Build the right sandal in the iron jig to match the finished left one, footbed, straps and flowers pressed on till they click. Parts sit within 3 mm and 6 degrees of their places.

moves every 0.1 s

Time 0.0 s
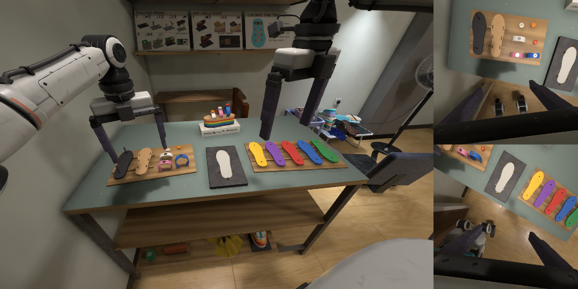C536 R544550335500600500588500547128e605494293 L443576344500600500588500547128e437525271 E472536

hold
B500500498
B500500492
B500500483
B500500474
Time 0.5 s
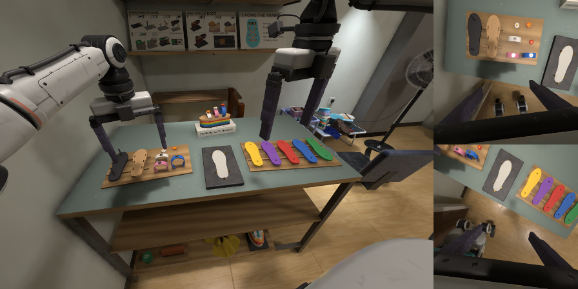C536 R544550335500600500588500547128e604494294 L443576344500600500588500547128e436525270 E472536

R501500500 L501500500 B500500466
B500500459
L501500501 B500500452
R501500500 B500500445
B500500439
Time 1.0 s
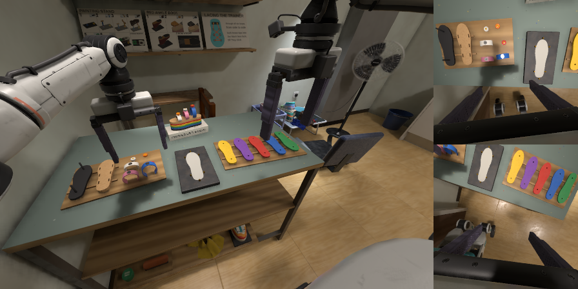C536 R544550335500600500588500547128e603494295 L444577344500600500588500547128e436525270 E472536

L501499500 B500500434
R500500499 B500500429
B500500426
B500500423
B500500421
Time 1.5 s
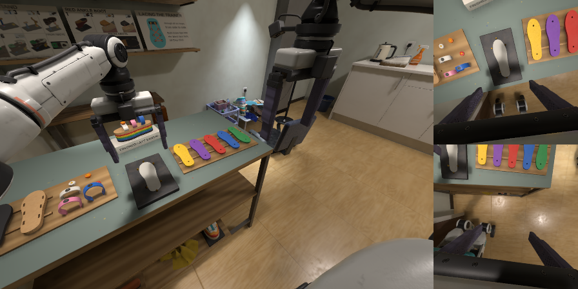C536 R544551335500600500588500547128e603494296 L444576344500600500588500547128e436525269 E472536

R501500500 B500500420
B500500420
B500500420
B500500422
B500500425
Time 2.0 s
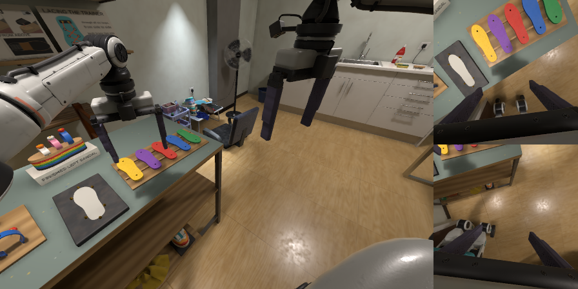C536 R544551335500600500588500547128e603495296 L444576344500600500588500547128e436525269 E472536

B500500428
B500500432
R499500500 B500500437
B500500443
B500500450
